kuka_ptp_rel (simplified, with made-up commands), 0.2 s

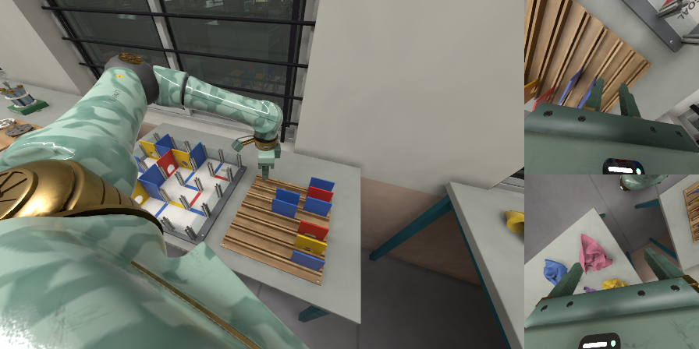R joints 115 -20 67 97 3 154 30, 403 -412 461, 0 0 -100, 0 100 0, 110. L joints 106 59 -118 107 112 -82 23, 457 317 142, 0 0 -100, 74 67 0, 28. Torso joints 326. Base. Head 41 48. Camera 131 52 592, 51 44 -74, 65 -76 0

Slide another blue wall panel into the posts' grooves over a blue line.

R: PTP_REL {A1 0.08, A2 -0.07, A3 0.00, A4 0.01, A5 -0.08, A6 0.01, A7 0.02}
L: PTP_REL {A1 -1.70, A2 -6.42, A3 1.61, A4 -0.49, A5 -0.33, A6 0.08, A7 -2.12}
